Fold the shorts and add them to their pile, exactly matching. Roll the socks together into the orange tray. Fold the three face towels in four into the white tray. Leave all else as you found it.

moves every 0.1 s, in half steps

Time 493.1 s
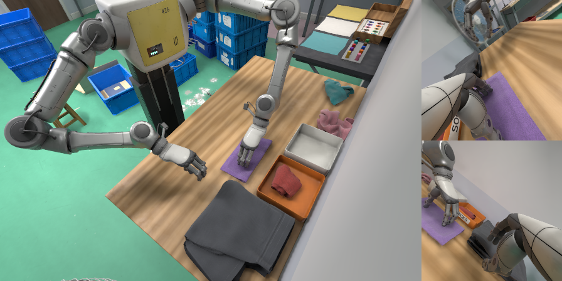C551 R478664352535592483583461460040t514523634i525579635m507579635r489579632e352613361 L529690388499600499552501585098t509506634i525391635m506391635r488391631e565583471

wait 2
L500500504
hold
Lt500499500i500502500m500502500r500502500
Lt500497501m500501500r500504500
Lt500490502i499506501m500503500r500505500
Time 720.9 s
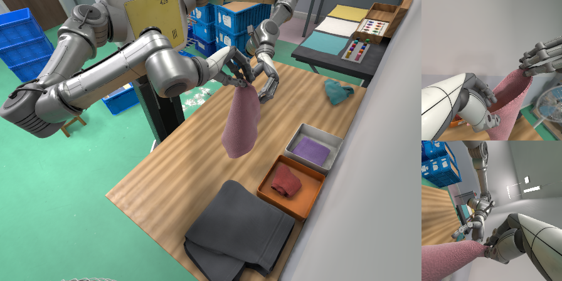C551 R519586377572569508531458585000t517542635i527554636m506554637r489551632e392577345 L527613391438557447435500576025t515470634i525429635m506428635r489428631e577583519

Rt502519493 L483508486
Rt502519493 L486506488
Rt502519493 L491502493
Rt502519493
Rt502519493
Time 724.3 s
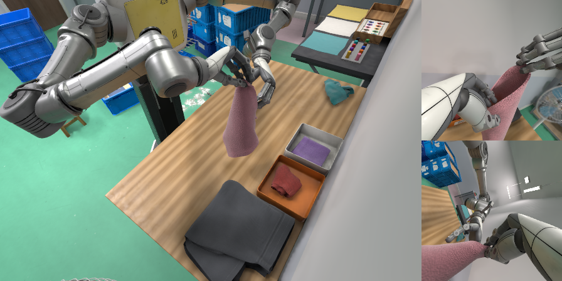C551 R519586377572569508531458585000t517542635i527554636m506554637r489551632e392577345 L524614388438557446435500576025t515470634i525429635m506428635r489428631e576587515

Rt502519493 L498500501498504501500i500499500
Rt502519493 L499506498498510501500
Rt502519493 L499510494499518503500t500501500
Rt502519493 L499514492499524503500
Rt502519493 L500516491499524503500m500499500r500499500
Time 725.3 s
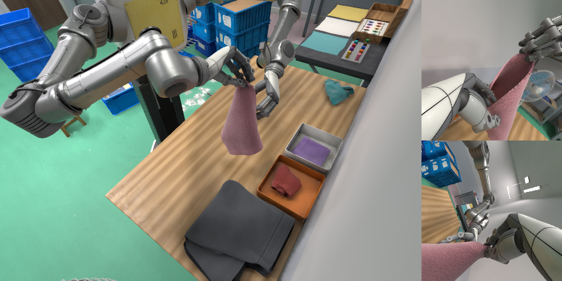C551 R519586377572569508531458585000t517542635i527554636m506554637r489551632e392577345 L525622386421552468463500593027t515471634i525427635m506427635r489427631e577576509

Rt502519493 L504524500499518503500
Rt502519493 L504524500499518503500
Rt502519493 L505522502499516503500t500501500m500499500r500499500
Rt502519493 L505520502501514502500e495482463
Rt502519493 L502518504501512502500
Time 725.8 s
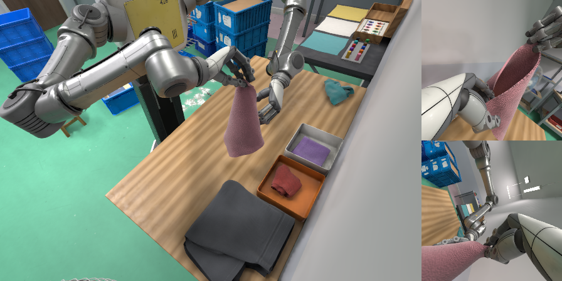C551 R519586377572569508531458585000t517542635i527554636m506554637r489551632e392577345 L526628386416550480477500597029t515472634i525427635m506426635r489426631e576568501

Rt502519493 L502514504500510500500
Rt502519493 L502508504500508500500
Rt502519493
Rt502519493
Rt502519493
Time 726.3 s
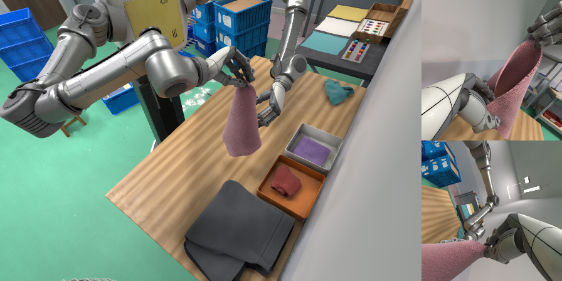C551 R519586377572569508531458585000t517542635i527554636m506554637r489551632e391577345 L527630387415550484481500598029t515472634i525427635m506426635r489426631e576567498

Rt502519493
Rt502519493
Rt502519493
Rt502519493
Rt502519493
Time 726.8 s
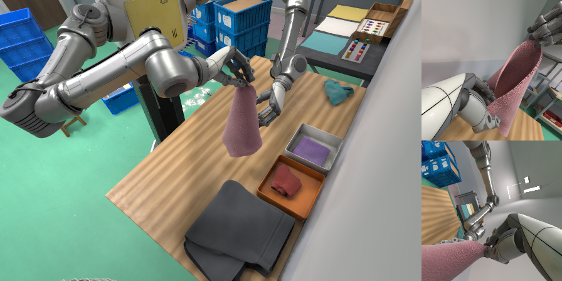C551 R519586377572569508531458585000t517542635i527554636m506554637r489551632e391577345 L527630387415550484481500598029t515472634i525427635m506426635r489426631e576567498

Rt502519493
Rt502519493
Rt502519493
Rt502519493
Rt502519493
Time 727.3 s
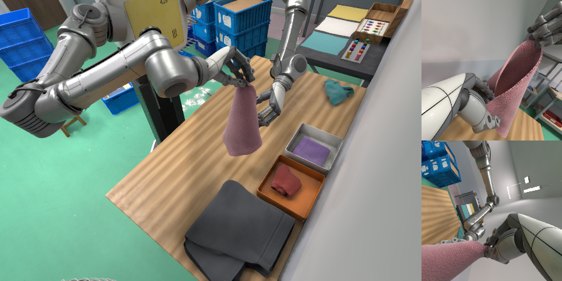C551 R519586377572569508531458585000t517542635i527554636m506554637r489551632e391577345 L527630387415550484481500598029t515472634i525427635m506426635r489426631e576567498

Rt502519493
Rt502519493
Rt502519493
Rt502519493
Rt502519493
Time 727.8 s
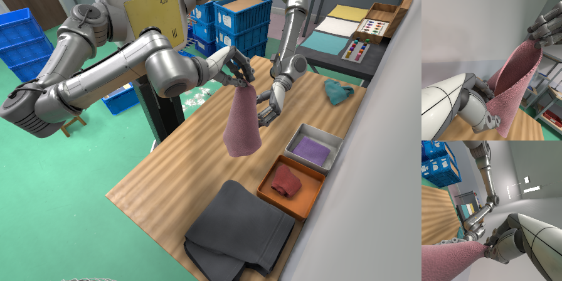C551 R519586377572569508531458585000t517542635i527554636m506554637r489551632e391577345 L527630387415550484481500598029t515472634i525427635m506426635r489426631e576567498

Rt502519493
Rt502519493
Rt502519493
Rt502519493
Rt502519493
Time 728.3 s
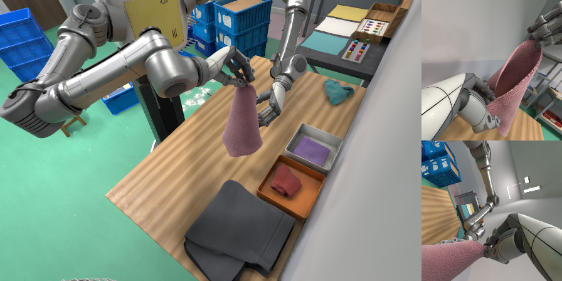C551 R519586377572569508531458585000t517542635i527554636m506554637r489551632e391577345 L527630387415550484481500598029t515472634i525427635m506426635r489426631e576567498

Rt502519493
Rt502519493
Rt502519493
Rt502519493
Rt502519493 Lt500499500i500501500r500501500
Rt502519493 L498500501i500501500r500503500
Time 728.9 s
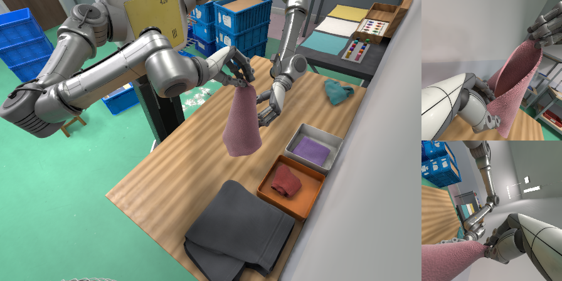C551 R519586377572569508531458585000t517542635i527554636m506554637r489551632e391577345 L527630387415550484481500598029t515472634i525427635m506426635r489426631e576567498

Rt502519493 Lt500494499i500503499m500501500r500506500
Rt502519493 L497502499t500498500i500502500r500502500
Rt502519493 L497502499t501496500i500504500m500504500r500503500
Rt502519493 Lm500504500r500504500
Rt502519493 L498500501t501497500i500504500m500504500
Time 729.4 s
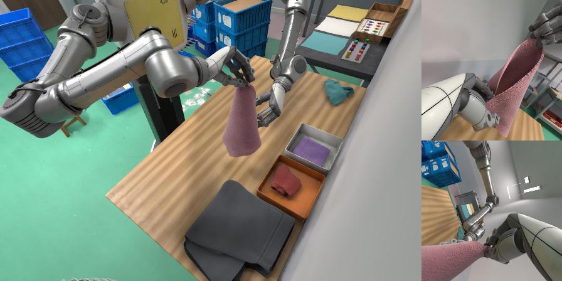C551 R519586377572569508531458585000t517542635i527554636m506554637r489551632e391577345 L527630386415550484481500598020t516467634i525432635m506430635r489432632e575568497

Rt502519493 Lt501497500i500504500m500504500r500505500
Rt502519493 L498500501t501497500i500504500m500504500r500505500
Rt502519493 Lt501497500i500505500m500505500r500506500
Rt502519493 Lt501497500i500505500m500505500r500506500
Rt502519493 Lt500497500i500505500m500505500r500506500
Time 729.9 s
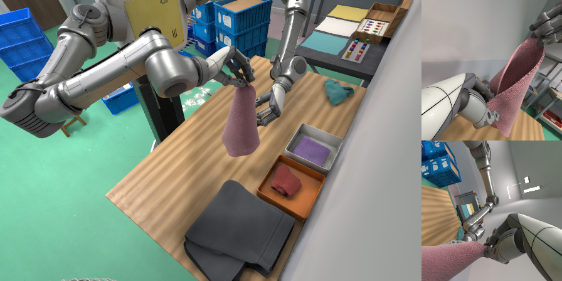C551 R519586377572569508531458585000t517542635i527554636m506554637r489551632e391576345 L527631386415550484481500598009t516463634i525438635m506437635r489440632e575568497

Rt502519493 Lt500497500i500505500m500505500r500506500
Rt502519493 Lt501497500i500505500m500505500r500506500
Rt502519493 Lt501496500i500505500m500505500
Rt502519493 Li500506499m500505500
Rt502519493 Lt501494500i500506499m500506500
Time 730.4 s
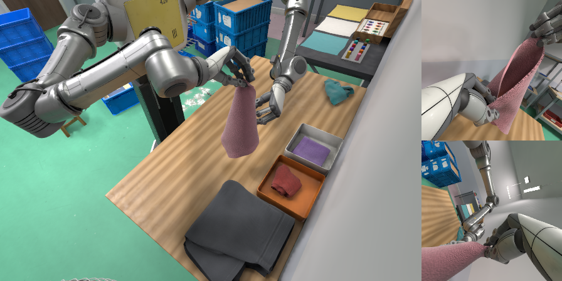C551 R519586377572569508531458585000t517542635i527554636m506554637r489551632e391577345 L527631386415550484481500598001t517461635i526444636m507443636r489448632e575568497

Rt502519493 Lt500498499m500506499
Rt502519493 Lt501489497i498506498m500503498
Rt502519493 Lt502481494i497509496m499506496
Rt502519493 Lt503475492i496511495m499507496
Rt502519493 Lt503477492
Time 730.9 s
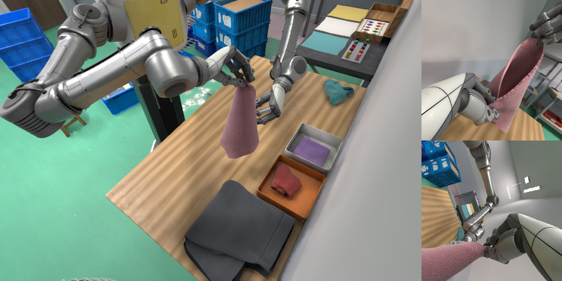C551 R519586377572569508531458585000t517542635i527554636m506554637r489551632e391577345 L527631386415550484481500598000t517460635i525445636m506445636r489448632e575568497

Rt502519493 Lt503478493
Rt502519493 Lt502478493
Rt502519493 Lt502478493
Rt502519493 Lt502479492
Rt502519493 Lt502479492
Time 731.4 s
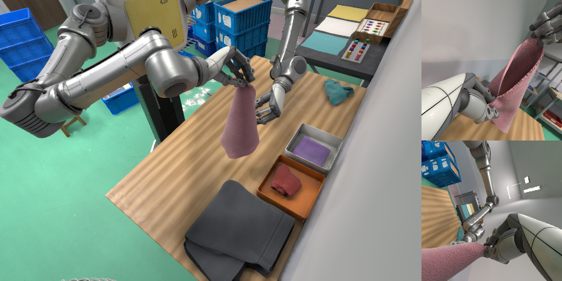C551 R519586377572569508531458585000t517542635i527554636m506554637r489551632e391577345 L527631386415550484481500598000t517459635i524444636m506444636r489448632e575568497

Rt502519493 Lt502479492
Rt502519493 Lt502479492
Rt502519493 Lt502479492
Rt502519493 Lt502479492
Rt502519493 Lt502479492
Rt502519493 Lt502479492
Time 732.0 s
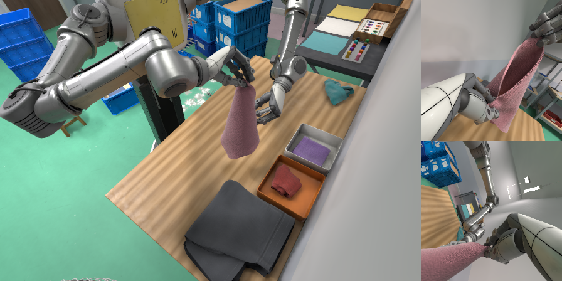C551 R519586377572569508531458585000t517542635i527554636m506554637r489551632e391577345 L527631386415550484481500598000t517459635i524444636m506444636r489448632e575568497

Rt502519493 Lt502479492
Rt502519493 Lt502479492
Rt502519493 Lt502479492
R497498503499504503500t502519493 L500498504500498500500t502479492
R497498503498510505500t502519493 L501496506501496497500t502479492
R497500503496516506500t502519493 L503492512500496496500t502479492
R497500503494520507500t502519493 L506490513499494494500t502479492
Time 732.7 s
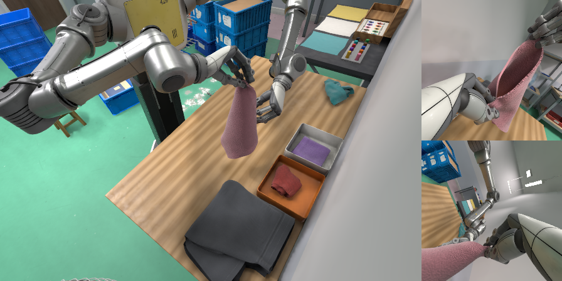C551 R519587376570572501539461583000t517542635i527554636m506554637r489551632e390572345 L527630387416551482479500598000t517459635i524444636m506444636r489448632e576568499

R497500503493524509500t502519493 L506492515501492493500t502479492
R497500503492526512500t502519493 L509492516501492493500t502479492
R497500503492526512500t502519493 L508490518501492493500t502479492
R497500503492528512500t502519493 L508490518502492490500t502479492
R497502503494528511500t502519493 L508490518502490490500t502479492
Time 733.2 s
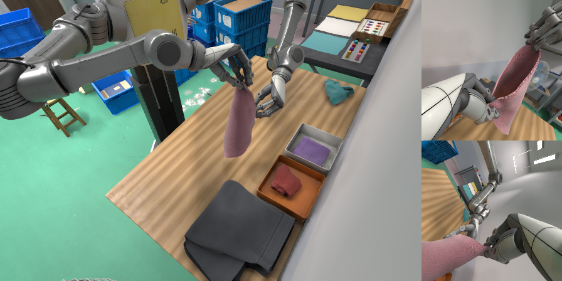C551 R518587376560578483559471575000t517542635i527554636m506554637r489551632e389561345 L530629390421557477472500596000t517459635i524444636m506444636r489448632e577566506

R499502503494528511500t502519493 L508488518502490490500t502479492
R498502501497528512500t502519493e526504500 L509490520502490490500t502479492
R500502500498530512500t502519493 L508488518504492489500t502479492
R498504501503528512500t502519493 L509490520505492491500t502479492
R498506501503528512500t502519493 L507488521505490491500t502479492
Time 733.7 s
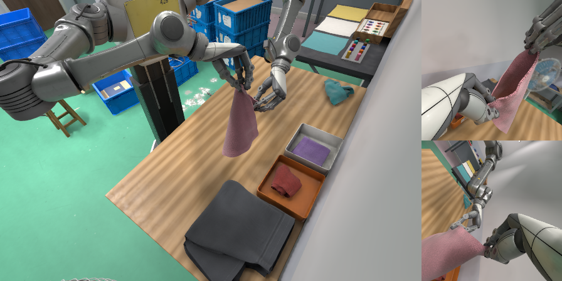C551 R518589375543584467581480556000t517542635i527554636m506554637r489551632e394562345 L533626395429565472463500593000t517459635i524444636m506444636r489448632e577564513

R496510502504528514500t502519493 L507490521506490489500t502479492
R495516504505528515500t502519493 L508490523508490488500t502479492
R494520502506528515500t502519493 L506488524510488487500t502479492
R494524502506528515500t502519493 L507488525510488487500t502479492
R494524501507528517500t502519493 L506490524509488485500t502479492
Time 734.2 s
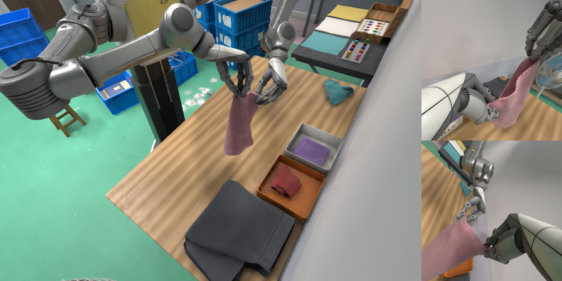C551 R516595375523590463594490533000t517542635i527554636m506554637r489551632e402562345 L536624401440574470454498589000t517459635i524444636m506444636r489448632e577558519

R492526501507528517500t502519493 L506492524512490486500t502479492
R492526501507528517500t502519493 L505492522512490486500t502479492
R490526502506526515500t502519493 L502492519512490486500t502479492
R490526502507526512500t502519493 L498494516514488487500t502479492
R489526500509526511500t502519493e524498505 L498496516514488487500t502479492
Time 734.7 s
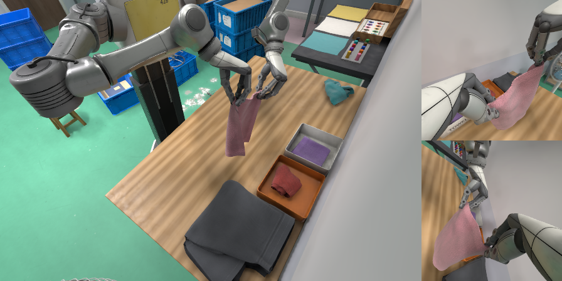C551 R514602375502594467600501508000t517542635i527554636m506554637r489551632e409562346 L538623406452583473444494583000t517459635i524444636m506444636r489448632e576550520

R487526501511526510500t502519493 L496496515514490487500t502479492
R486526502510526509500t502519493 L492498517516490487500t502479492
R481528502512526508500t502519493 L489498516516488487500t502479492
R480528500514524507500t502519493 L487500514518488486500t502479492
R480528500515524504500t502519493 L485500515518490486500t502479492
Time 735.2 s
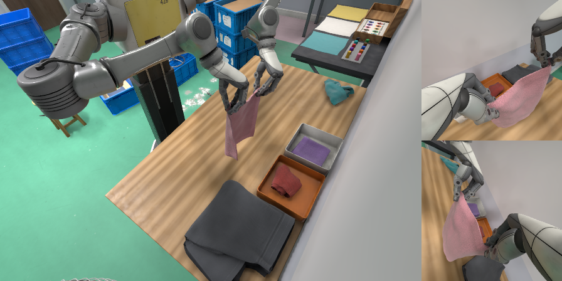C551 R509610375488597479599509486000t517542635i527554636m506554637r489551632e412563347 L537624410464591481435490576000t517459635i524444636m506444636r489448632e574544515

R478530501515524504500t502519493 L485500515518492486500t502479492
R479530502514522503500t502519493 L484500513517492488500t502479492e486466458
R482528503512522503500t502519493 L485500511517494488500t502479492e485466454
R482528503512520503500t502519493 L483502512518496490500t502479492
R482528503512520503500t502519493 L481502512518496490500t502479492
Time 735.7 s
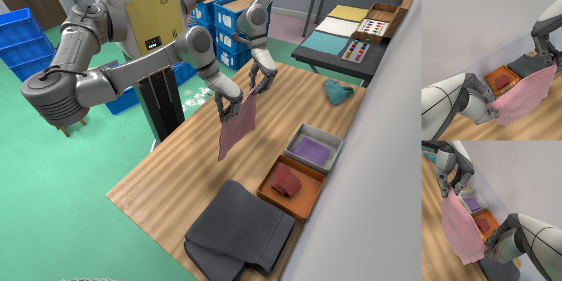C551 R505617376483598493594514470000t517542635i527554636m506554637r489551632e410568346 L534624414473596492430486570000t517459635i524444636m506444636r489448632e572536506

R479528502512520502500t502519493 L480504513519498489500t502479492
R479530502510520502500t502519493 L480506513519498489500t502479492
R479528502509518500500t502519493 L479506511518498490500t502479492
R481528506511516500500t502519493 L479508511518498490500t502479492
R485522505509514500500t502519493 L481506511514498492500t502479492
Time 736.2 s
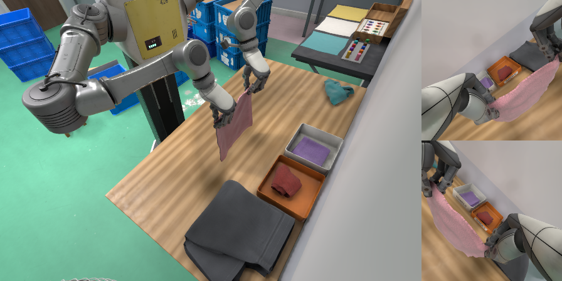C551 R500626377482598507587520455000t517542635i527554636m506554637r489551632e406574346 L529627417482598509427481566000t517459635i524444636m506444636r489448632e567530495

R486516504507510501500t502519493 L485504511513500494500t502479492
R493508503504506500500t502519493 L492500508507500497500t502479492
Rt502519493 Lt502479492
R499500503t502519493 Lt502479492
Rt502519493 Lt502479492
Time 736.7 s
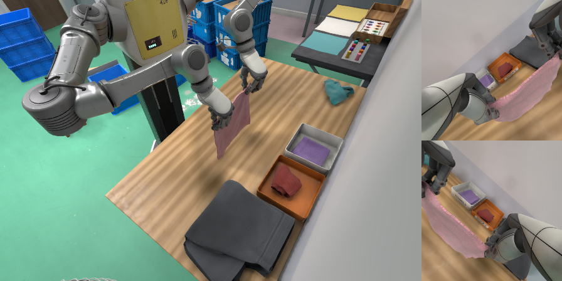C551 R499628378482598510585521452000t517542635i527554636m506554637r489551632e405576346 L528627419484598513427479565000t517459635i524444636m506444636r489448632e566529491

Rt502519493 Lt502479492
Rt502519493 Lt502479492
Rt502519493 Lt502479492
Rt502519493 Lt502479492
Rt502519493 Lt502479492
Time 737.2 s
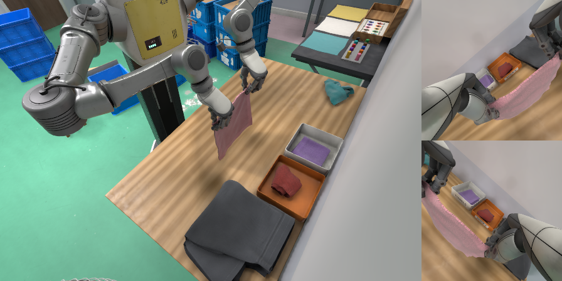C551 R499628378482598510585521452000t517542635i527554636m506554637r489551632e405576346 L528627418484598513427479565000t517459635i524444636m506445636r489448632e566529491

R499498503t502519493 Lt502479492
Rt502519493 Lt502479492
Rt502519493 Lt502479492
Rt502519493 Lt502479492
Rt502519493 Lt502479492
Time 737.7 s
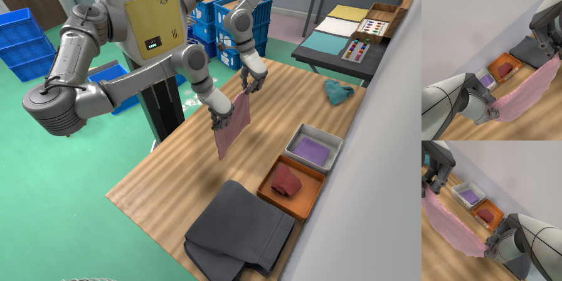C551 R499628378482598510585521452000t517542635i527554636m506554637r489551632e405576346 L528627418484598513427479565000t517459635i524444636m506445636r489448632e566529491

Rt502519493 Lt502479492
Rt502519493 Lt502479492
Rt502519493 Lt502479492
Rt502519493 Lt502479492
Rt502519493 Lt502479492
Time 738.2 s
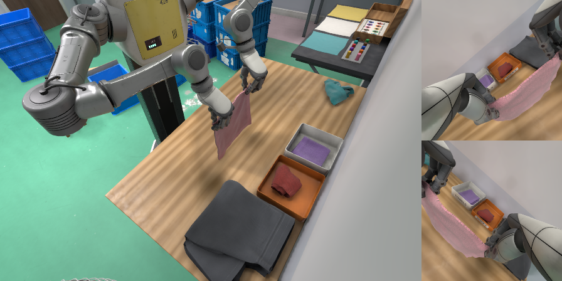C551 R499628378482598510585521453000t517542635i527554636m506554637r489551632e405576346 L528627418484598513427479565000t517459635i524444636m506445636r489448632e566529491

Rt502519493 Lt502479492
Rt502519493 Lt502479492
Rt502519493 Lt502479492
Rt502519493 Lt502479492
Rt502519493 Lt502479492
Rt502519493 Lt502479492
R499500503t502519493 L498502501t502479492
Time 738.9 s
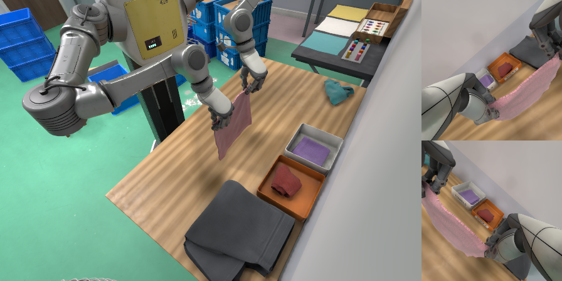C551 R499628378482598510585521452000t517542635i527554636m506554637r489551632e405576346 L528627418484598513427479565000t517459635i524444636m506445636r489448632e566529491

R499502503t502519493 L498510501t502479492
R498506501t502519493 L499518503t502479492
R498510501t502519493 L499524503t502479492
R499514503t502519493 L498528501t502479492
R499514503t502519493 L496528502t502479492e502518484
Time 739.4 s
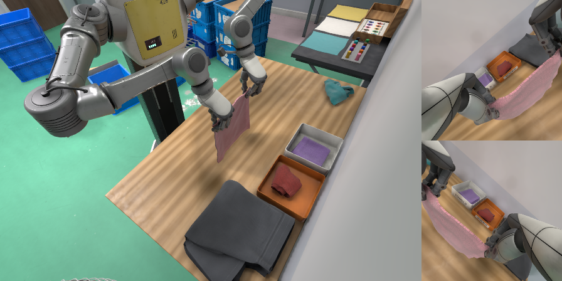C551 R499630378482598510585521453000t517542635i527554636m506554637r489551632e405578346 L528632418484598513427479565000t517460635i524444636m506445636r489448632e567533489

R500514500t502519493 L500524500t502479492
R507514495t502519493 L507522497t502479492
R515516489t502519493 L514520492t502479492
R525518483t502519493 L522518486t502479492
R531518480t502519493 L529516481t502479492
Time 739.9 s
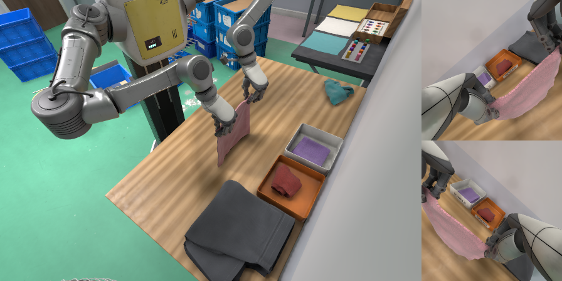C551 R501634376481598510585521453000t517542635i527554636m506554637r489551632e407581346 L530638417484598513427479565000t517460635i524444636m506445636r489448632e567537487

R534518477t502519493e524508505 L531516480t502479492
R532518478t502519493e524506505 L531516480t502479492
R531518480t502519493 L526516480t502479492
R528516479t502519493 L527516482t502479492
R528516479498500496500t502519493 L527516482499500498500t502479492
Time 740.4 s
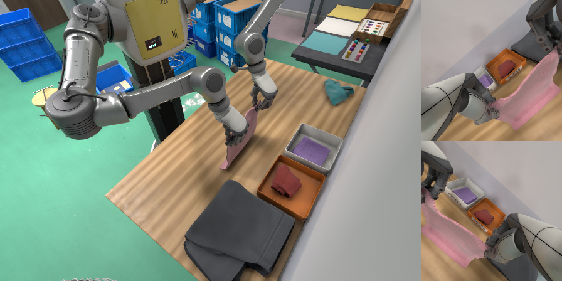C551 R510639370481598510585522453000t517542635i527554636m506554637r489551632e413583348 L538643411484598513427479565000t517460635i524444636m506445636r489448632e568541486

R529516481t502519493 L527516482497500497500t502479492
R528518479497500497500t502519493 L527516482t502479492e499514487
R528518479497500497500t502519493 L527518482497500497500t502479492
R528520479498502494500t502519493 L526518480t502479492
R529524481498502494500t502519493 L527522482496498495500t502479492
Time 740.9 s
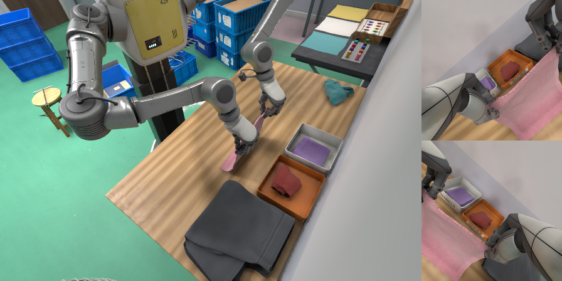C551 R519645364484598509586519452000t517542635i527554636m506554637r489551632e418586350 L546648405486598512426482565000t517459635i524444636m506445636r489448632e569545484

R530526478496500495500t502519493 L528524479496498495500t502479492
R530528478495500493500t502519493 L529528481495500493500t502479492
R532530478494500492500t502519493 L528528479492500492500t502479492
R526532480495500489500t502519493 L525530483492500492500t502479492
R521530484494500487500t502519493 L521530484492500491500t502479492
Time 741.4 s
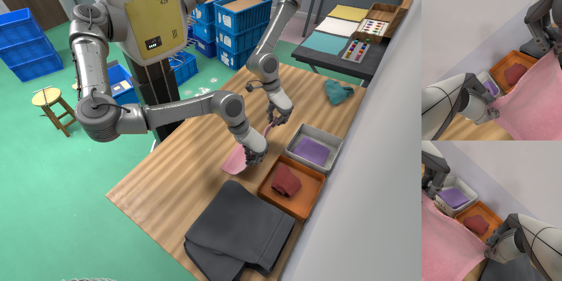C551 R527652358488599506586513452000t517542635i527554636m506554637r489551632e422592352 L554655400490599508425488565000t517459635i524444636m506445636r489448632e570553482

R515528489493500488500t502519493 L517528488492500491500t502479492e499534487
R508524494493500488500t502519493e499526507 L512526493491500489500t502479492
R501524497492500486500t502519493e492526506 L510524493489500490500t502479492
R499522498492500486500t502519493 L507526497488500488500t502479492
R498522501491500484500t502519493 L504524498488500488500t502479492
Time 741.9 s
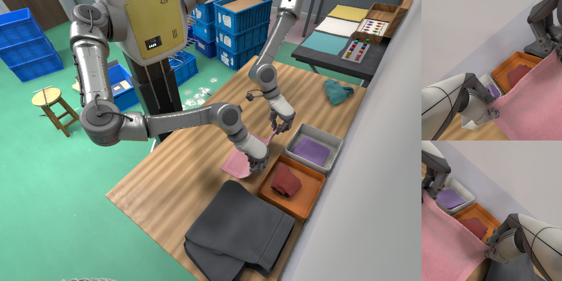C551 R530659355499600500587501451000t517542635i527554636m506554637r489551632e420599354 L558663397499600500425499566000t517459635i524444636m506444636r489448632e570561481

R499516503493500483500t502519493 L502520499488500488500t502479492
R494514502491500484500t502519493 L498516501487500486500t502479492
R492512506491500484500t502519493 L493512505487500486500t502479492
R485510511490500482500t502519493 L487510510487500486500t502479492
R479508516490500482500t502519493 L482506514487500486500t502479492
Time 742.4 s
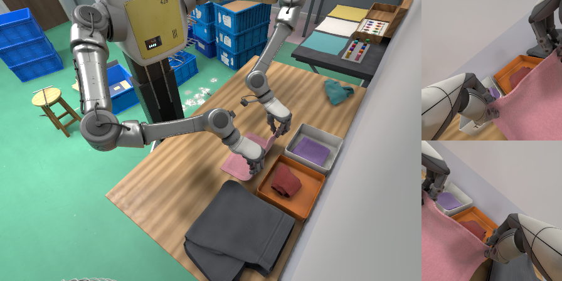C551 R530664356514599491586483452000t517542635i527554636m506554637r489551632e413609356 L559668397512599489426517565000t517459635i524444636m506444636r489448632e571571482

R471508519490500482500t502519493 L479506516485500485500t502479492
R470506522490500482500t502519493 L475506517485500485500t502479492e495534493
R468508522490500482500t502519493 L475508517487500486500t502479492
R468510522490500482500t502519493e458540518 L477508517487500486500t502479492
R470512522490500482500t502519493 L476512519487500486500t502479492
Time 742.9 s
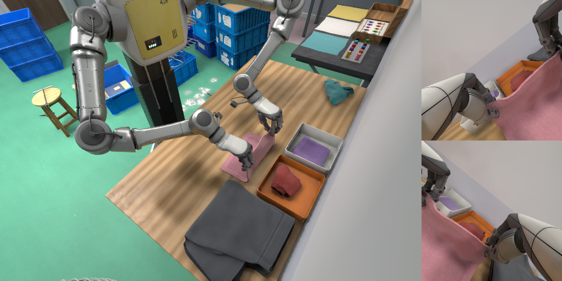C551 R524666360528595484583468454000t517543635i527554636m506554637r489551632e401620360 L554669400524595478429532562000t517459635i524444636m506444636r489448632e570579481

R472516521491500484500t502519493 L476514519487500486500t502479492
R472520521491500484500t502519493 L475516517487500486500t502479492
R470522522493500483500t502519493 L473520518487500486500t502479492e490558502
R469526520493500483500t502519493 L474522520487500486500t502479492e489566509
R471528519491500484500t502519493 L474524520488500488500t502479492e485564506
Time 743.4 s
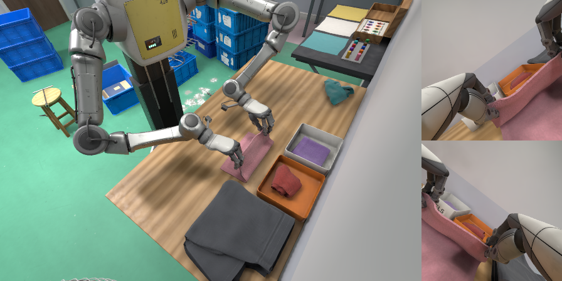C551 R516671365542587476576451457000t517543635i527554636m507554637r489551632e390632367 L548674405536587467435549557000t517459635i524444636m506444636r489448632e568592482

R474530520491500484500t502519493 L476524519490500487500t502479492e484556503
R474532520492500486500t502519493 L479526518491500489500t502479492e482562510
R477530517493500488500t502519493 L480526515491500489500t502479492e482562514
R479532516493500488500t502519493 L482526514492500491500t502479492e480558515
R482532514495500489500t502519493 L481526512492500491500t502479492e480554515
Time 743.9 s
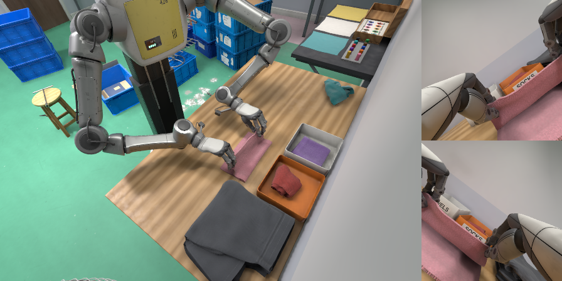C551 R511678369552580470570440461000t517543635i527554636m507554637r489551632e381642378 L543680408545580460440560553000t517459635i524444636m506444637r489448632e563608485

R484530513496500491500t502519493 L485524511492500492500t502479492e482548514
R488522507t502519493 L491518508t502479492e488534512
R493510503t502519493 L495508504497500499500t502479492
Rt502519493 Lt502479492
R499498503t502519493 Lt502479492
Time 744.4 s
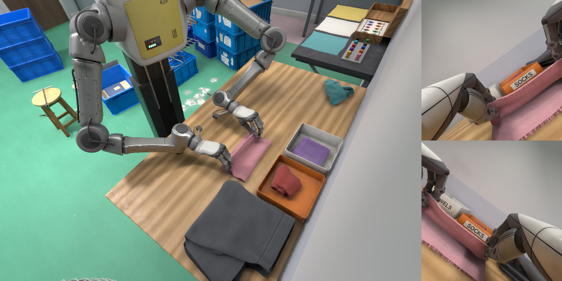C551 R508683371555577468567436462000t517543635i527554636m507554637r489551632e378646382 L541684409548577457442564550000t517459635i524444636m506444637r489448632e561615487

Rt502519493 Lt502479492
Rt502519493 Lt502479492
Rt502519493 Lt502479492
Rt502519493 Lt502479492
Rt502519493 Lt502479492
R498498501499500498500t502519493 Lt502479492
R495500504t502519493 L497500503499500498500t502479492
R491506510499500498500t502519493 L495504509t502479492e495514509
R486512519t502519493 L491508515498500496500t502479492e492524517
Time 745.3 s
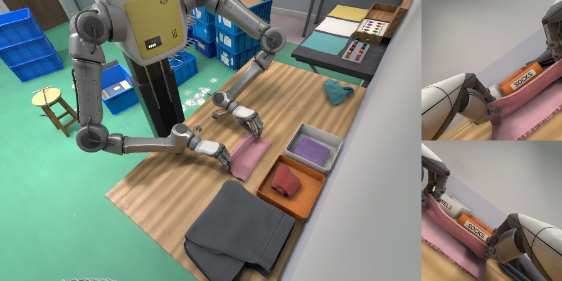C551 R507684372556576468567435462000t517543635i527554636m507554637r489551632e377647383 L540684410548576457443565550000t517459635i524444636m506444637r489448632e560616488

R482516523498500496500t502519493 L488512518497500497500t502479493e492528521
R480516524t502519493 L487512516497500497500t502479493e489526516
R483516521497500497500t502519493 L489512516t502479492
R488510514t502517493i496490496m500493496r500501500 L494510511499500498500t502481493i498513495m500507496
R492506508t501509496i497497498m500500497r500506500 Lt501490496i500506497m500501497r500495500
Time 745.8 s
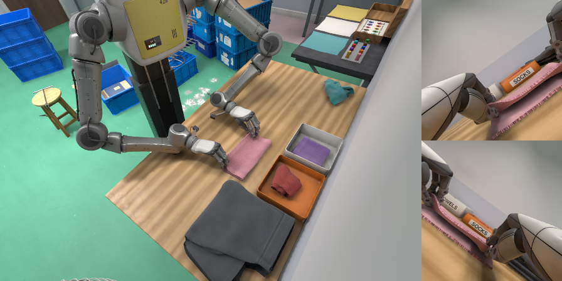C551 R503688377558575467565433464000t517543635i527554636m507554637r489551632e374649388 L538688414550575456444567549000t517458635i525443636m507444637r489448632e558621491

Rt500498499i499506500m500508499r500508500 L499500503t500501498i501493500m500494498r500489501
Rt499494500i499511500m499511500r500511500 Lt499505500i500489501m500492499r500491500
Rt499492500i498509499m500510500r500508500 Lt499506500i499492499m500493500r500492499
Ri499506499m500505499r500506500 Li499497499
Rt500498500i499501500m500501500 Li499501499m500499500r500497500
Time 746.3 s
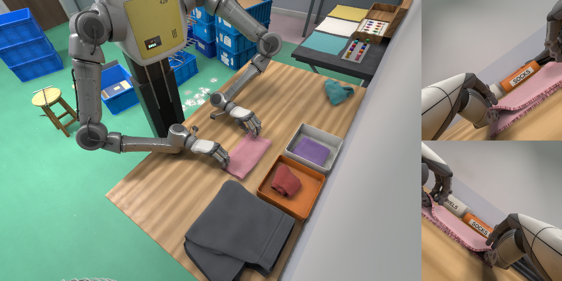C551 R503688377558575467565433464012t516537634i525565635m507565635r489563632e374649388 L538688414550574456444567549012t516463634i525434636m507435635r489437631e558622492

Rm500499500 Li500501500
Lm500501500
Ri500499500 L498496501
R501496502
R501494502 L498496501
L501496502
